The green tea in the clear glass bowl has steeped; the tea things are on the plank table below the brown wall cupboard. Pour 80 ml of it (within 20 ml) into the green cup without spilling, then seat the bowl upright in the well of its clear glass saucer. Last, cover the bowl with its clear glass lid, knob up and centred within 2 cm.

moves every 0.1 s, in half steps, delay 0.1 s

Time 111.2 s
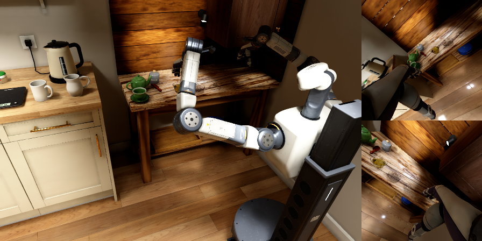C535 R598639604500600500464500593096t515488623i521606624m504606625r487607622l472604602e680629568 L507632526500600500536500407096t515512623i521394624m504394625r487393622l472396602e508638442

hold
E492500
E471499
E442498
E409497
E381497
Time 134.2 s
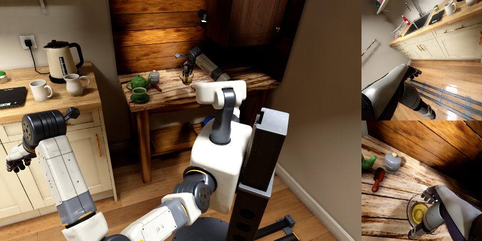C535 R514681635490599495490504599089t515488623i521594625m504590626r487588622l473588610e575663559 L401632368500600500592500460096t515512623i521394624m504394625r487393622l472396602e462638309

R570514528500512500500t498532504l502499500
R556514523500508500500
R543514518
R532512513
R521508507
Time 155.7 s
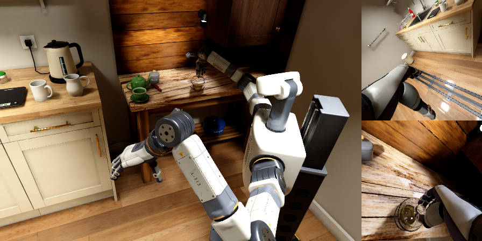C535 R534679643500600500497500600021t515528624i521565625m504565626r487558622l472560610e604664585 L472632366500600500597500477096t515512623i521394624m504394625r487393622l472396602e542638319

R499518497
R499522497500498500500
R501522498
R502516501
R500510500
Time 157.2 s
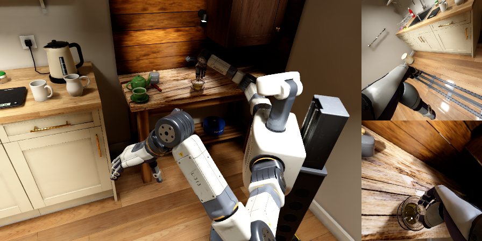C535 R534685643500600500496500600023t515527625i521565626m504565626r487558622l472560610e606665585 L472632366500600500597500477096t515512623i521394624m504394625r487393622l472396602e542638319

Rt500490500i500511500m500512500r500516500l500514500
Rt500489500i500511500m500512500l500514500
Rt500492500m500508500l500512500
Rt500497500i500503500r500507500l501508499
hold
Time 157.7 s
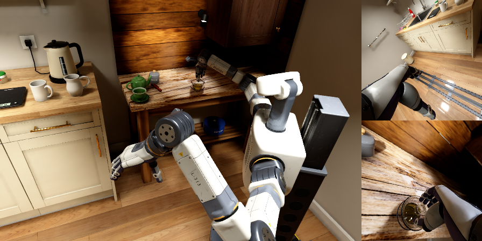C535 R534685643500600500496500600046t515516625i521578626m504578626r487574622l472576610e606665585 L472632366500600500597500477096t515512623i521394624m504394625r487393622l472396602e542638319

hold
R500498500t500498500i500502500m500503500r500504500l500504500
R500492500
R500484500t500495500i500505500m500505500r500506500l500503500
R501474498l500503500
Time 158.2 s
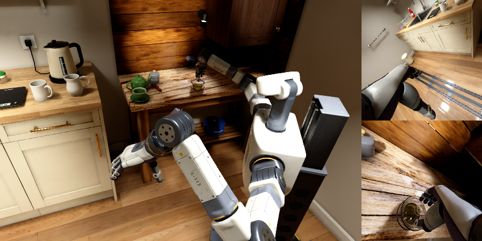C535 R534684643500600500496500600050t515514625i521579626m504580626r487580622l473582609e606665585 L472632366500600500597500477096t515512623i521394624m504394625r487393622l472396602e542638319

R503466493t500494500i500505500m500505500r500505500l500505500
R506458485504500502500
R512458472506500500500t500495500i500505500m500505500r500505500l500504500
R517460459510500502500
R523466447511500505500t500496500i500504500m500504500r500504500l500503500
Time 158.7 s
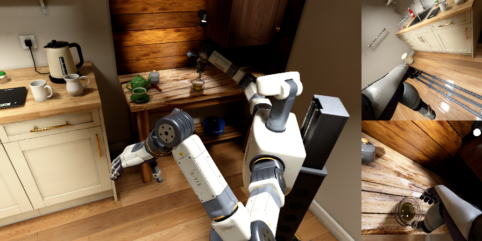C535 R536674639499600503496497600064t515507625i521586626m503587626r487587622l472589609e606664585 L472632366500600500597500477096t515512623i521394624m504394625r487393622l472396602e542638319

R526472433513500505500l500502499
R526478433511500505500
R522484442511500505500
R516488457507500503500
R512492471504500502500
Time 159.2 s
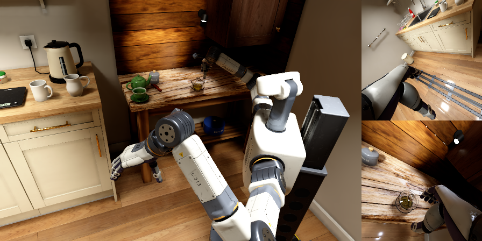C535 R542668624495599515497485599070t515504625i522589626m503590626r487590622l473588610e617663584 L472632366500600500597500477096t515512623i521394624m504394625r487393622l472396602e542638319

R507496483502500501500
hold
hold
hold
hold
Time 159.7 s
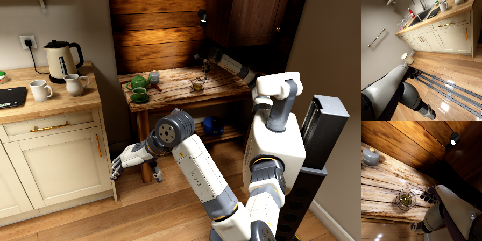C535 R543667621494598516497484599070t515504625i522589626m503590626r487590622l473588610e620663583 L472632366500600500597500477096t515512623i521394624m504394625r487393622l472396602e542638319

hold
hold
hold
hold
hold
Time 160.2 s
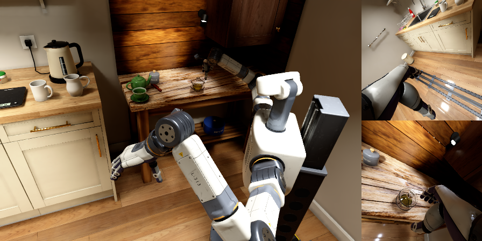C535 R543667621494599516497484599070t515504625i522589626m503590626r487590622l473588610e620663583 L472632366500600500597500477096t515512623i521394624m504394625r487393622l472396602e542638319

hold
hold
hold
hold
hold
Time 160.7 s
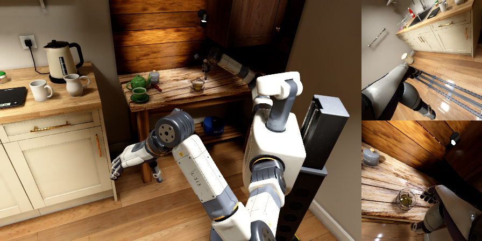C535 R543667621494599516497484599070t515504625i522589626m503590626r487590622l473588610e620663583 L472632366500600500597500477096t515512623i521394624m504394625r487393622l472396602e542638319

hold
hold
hold
hold
hold
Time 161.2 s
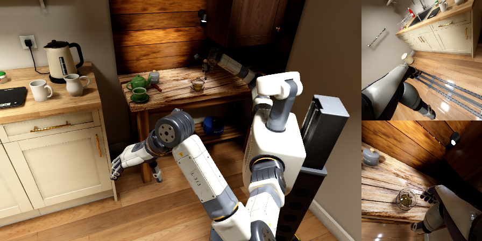C535 R543667621494599516497484599070t515504625i522589626m503590626r487590622l473588610e620663583 L472632366500600500597500477096t515512623i521394624m504394625r487393622l472396602e542638319

done
